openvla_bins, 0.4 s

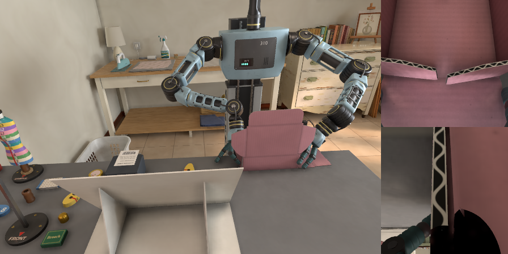R 200 139 894, 7 99 -15, 100 -7 -2, 112, tips 19 -92 115, 19 96 112, -19 12 128, -19 -10 129. L 420 108 913, -65 68 35, -1 -46 89, 112, tips 18 74 127, 19 -79 124, -19 -74 125, -19 70 127. Base. Camera 1332, -6 -88 -47

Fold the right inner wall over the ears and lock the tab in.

128 127 125 118 129 129 255 128 128 128 128 128 128 128 128 128 128 126 129 128 128 128 128 128 128 255 128 128 128 128 128 128 128 128 128 128 128 128 128 128 128
